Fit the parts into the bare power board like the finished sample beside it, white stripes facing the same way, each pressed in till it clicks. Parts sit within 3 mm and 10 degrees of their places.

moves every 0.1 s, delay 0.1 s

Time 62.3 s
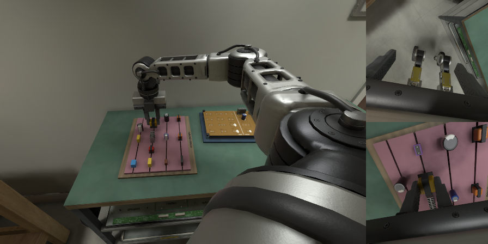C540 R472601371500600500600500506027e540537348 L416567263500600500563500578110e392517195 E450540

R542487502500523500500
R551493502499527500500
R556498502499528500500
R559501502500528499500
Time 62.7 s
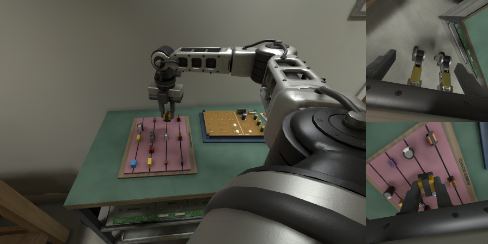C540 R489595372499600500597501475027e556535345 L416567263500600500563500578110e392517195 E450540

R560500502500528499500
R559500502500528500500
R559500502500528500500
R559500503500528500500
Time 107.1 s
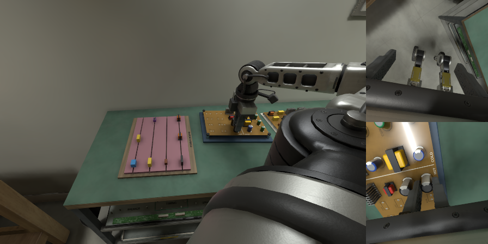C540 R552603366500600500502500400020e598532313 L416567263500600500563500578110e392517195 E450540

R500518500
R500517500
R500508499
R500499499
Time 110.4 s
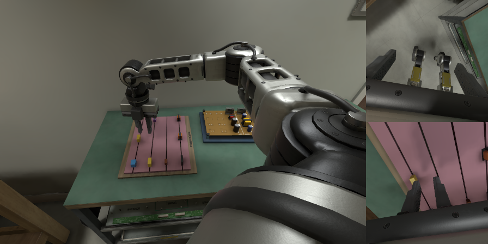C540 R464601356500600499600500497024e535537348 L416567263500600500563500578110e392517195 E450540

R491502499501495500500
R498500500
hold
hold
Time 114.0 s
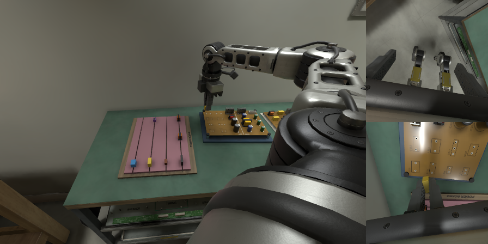C540 R528596388500600499527500404010e576534336 L416567263500600500563500578110e392517195 E450540

R525516511501516500500
R513518506500508500500
R505516503
R501510501
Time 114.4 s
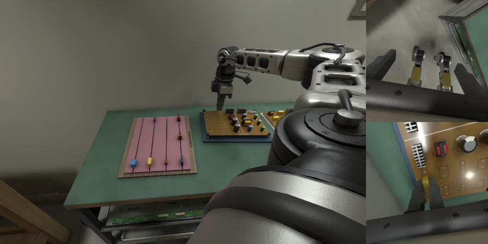C540 R539601394500600500501500400010e578534334 L416567263500600500563500578110e392517195 E450540

hold
hold
hold
R500501500
R500502500
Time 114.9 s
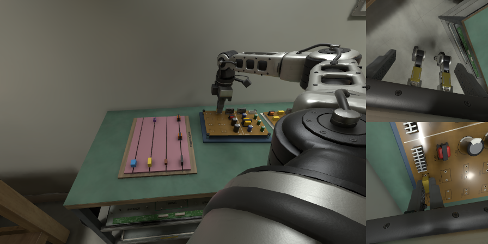C540 R540604394500600500502500400010e578534335 L416567263500600500563500578110e392517195 E450540

R500504500
R499504500
R499503500
R500501500
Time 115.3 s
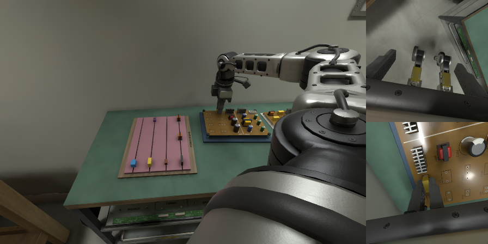C540 R540605394500600500502500400010e578535335 L416567263500600500563500578110e392517195 E450540

hold
hold
R500509500
R500517500
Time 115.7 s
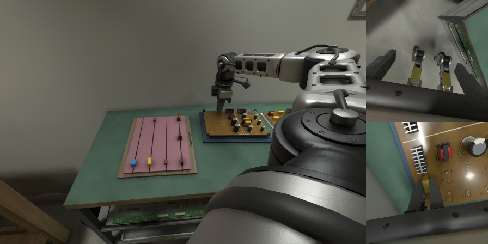C540 R540606394500600500502500400010e578535335 L416567263500600500563500578110e392517195 E450540

R500518500
hold
R500509500499500500500
R500499500
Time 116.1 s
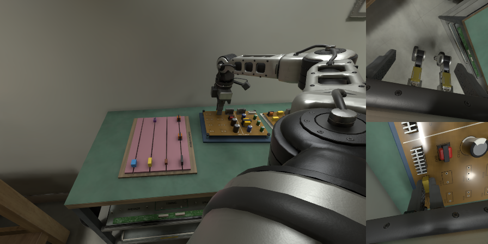C540 R540606395500600501502501400010e577535336 L416567263500600501563500578110e392517196 E450540

R500497500
hold
hold
hold
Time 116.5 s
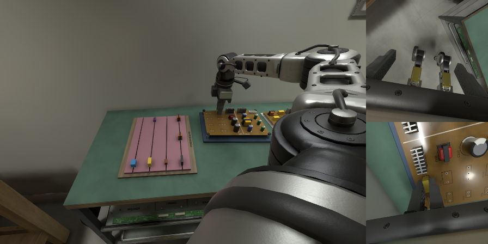C540 R540606394500600500502500400010e578535335 L416567263500600500563500578110e392517195 E450540

R500497500500500500510
R500497500500500500506
hold
hold
R500499500
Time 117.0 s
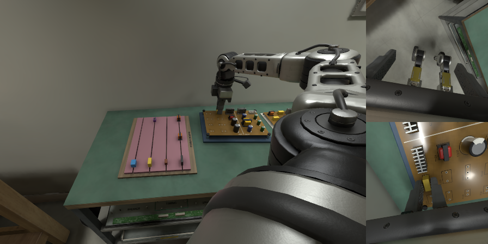C540 R540605394500600500502500400016e578535335 L416567263500600500563500578110e392517195 E450540

R500490499
R499480499500500500514
R495481499500495500500
R489488499500488500500
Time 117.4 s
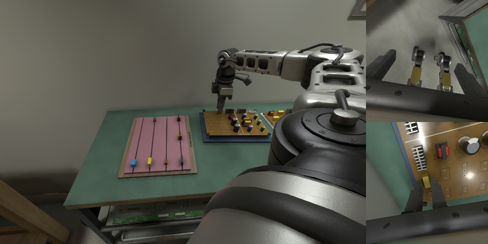C540 R540601394500600500502500400016e579534334 L416567263500600500563500578110e392517195 E450540

R480495497500477500500
R472499496500468500500
R465500495500463500500
R461501494500460500500
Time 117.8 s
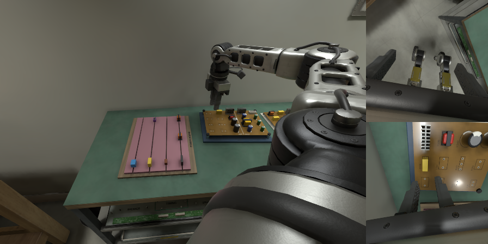C540 R532597393500600500533500406030e576534336 L416567263500600500563500578110e392517195 E450540

R460502494500460500500
R460504494500461500500
R460505494500461500500
R461505494500461500500
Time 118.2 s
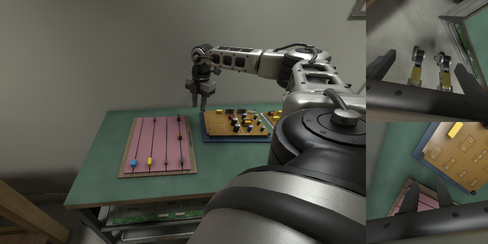C540 R514598390500600500581500441030e567536341 L416567263500600500563500578110e392517195 E450540

R465504495500463500500e477501509
R470505495500466500500e478500508
R478505497500475500500
R487505498500485500500
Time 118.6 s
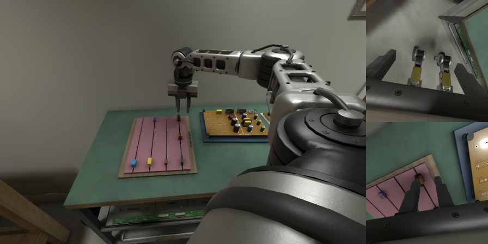C540 R499600387500600500600500493030e557538345 L416567263500600500563500578110e392517195 E450540

R494503499500493501500
hold
R501499500500500500500
hold
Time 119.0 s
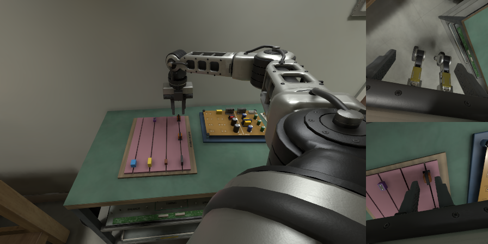C540 R495602387500600500600500508030e554538346 L416567263500600500563500578110e392517195 E450540

R500500500
R500502500
R500511500
R500519500
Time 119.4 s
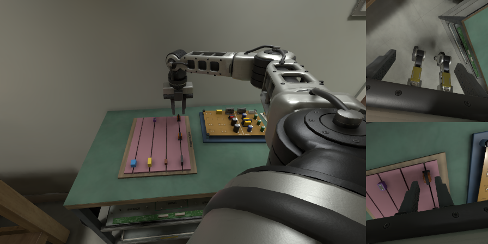C540 R495602387500600500600500508030e554538346 L416567263500600500563500578110e392517195 E450540

R500518500
R500512500
R500506500
hold
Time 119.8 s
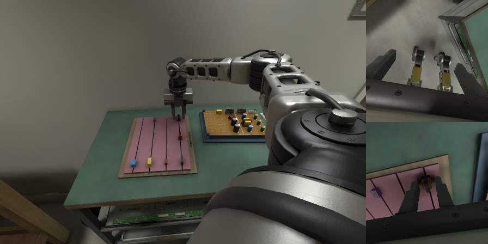C540 R495609387500600500600500508030e553540346 L416567263500600500563500578110e392517195 E450540

hold
R500499500500500500470
hold
hold
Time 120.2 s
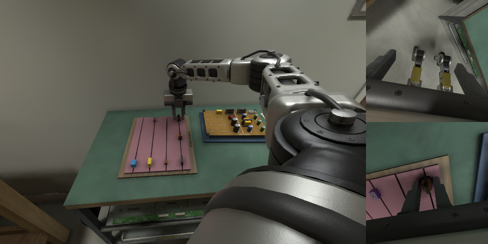C540 R495609387500600500600500508015e553540346 L416567263500600500563500578110e392517195 E450540

R500500500
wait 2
R500489500
R501478500500501500500
R505474500500505500500
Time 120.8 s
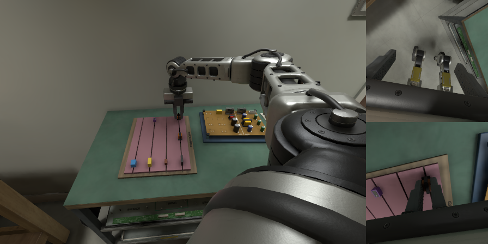C540 R495606387500600500600500508015e553540346 L416567263500600500563500578110e392517195 E450540

R510475499500511500500
R519481499500521500500
R527487499500531500500
R534494498499536500500
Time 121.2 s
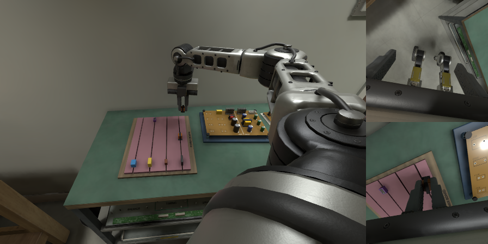C540 R502596387500600500599500483015e559537344 L416567263500600500563500578110e392517195 E450540

R538498497499538500500
R539500497500538500500
R538500498500538500500
R538500498500538500500
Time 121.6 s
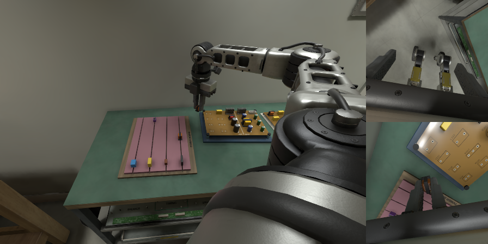C540 R518595386500600500574500433015e571535339 L416567263500600500563500578110e392517195 E450540

R538500497500538500500
R535500498500537500500
R530502498500535499500
R523509499500528499500
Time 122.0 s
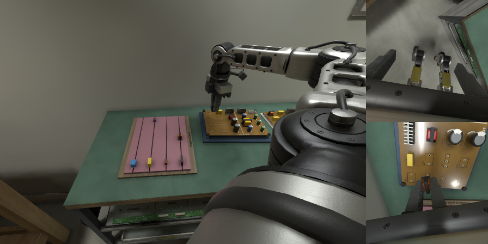C540 R534595385500600500526500403015e581533332 L416567263500600500563500578110e392517195 E450540

R516516499500519500500
R509518499500510500500
R504516500
R501509500
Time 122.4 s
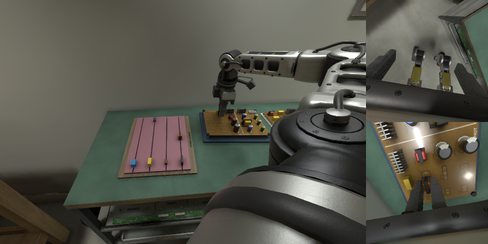C540 R540602384500600500501500400015e584532329 L416567263500600500563500578110e392517195 E450540

hold
hold
R500501500
R500503500
R500505500
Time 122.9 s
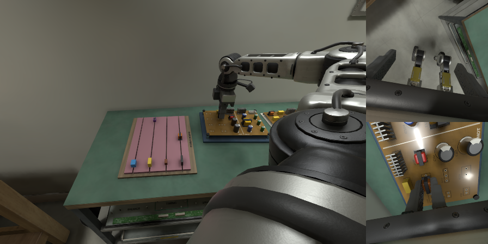C540 R540604385500600500502500400015e584532330 L416567263500600500563500578110e392517195 E450540

R500505500
hold
hold
hold
R500509500
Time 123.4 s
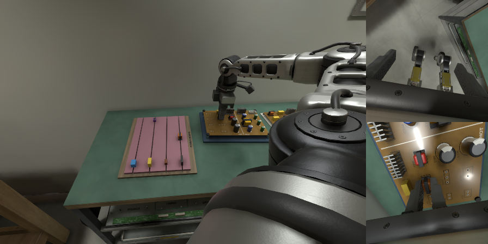C540 R540605385500600500502500400015e584532330 L416567263500600500563500578110e392517195 E450540

R500517500
R500518500
R500517500
R500508499499500500500
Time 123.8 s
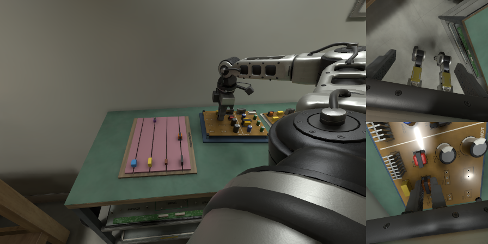C540 R540606386500600501501501400015e583533332 L416567263500600501563499578110e392517196 E450540

R500499499
R500497499
hold
hold
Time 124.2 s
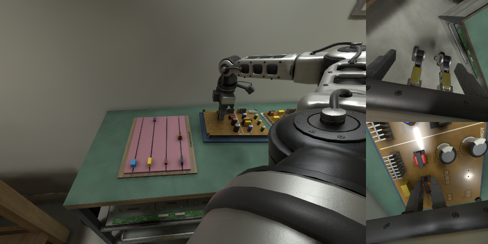C540 R540606384500600500501500400015e584532330 L416567263500600500563500578110e392517195 E450540

hold
R500497500500500500510
R500497500500500500506
R500497499
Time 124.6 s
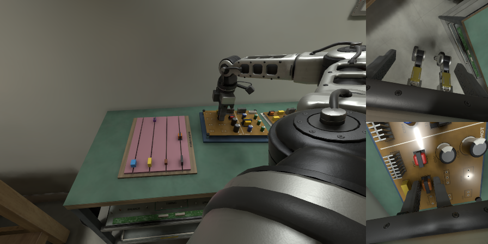C540 R540605385500600500501500400025e584532330 L416567263500600500563500578110e392517195 E450540

hold
R500499500
R500489500
R499480500500499500500e503502498
R496482495500495500500e503502498
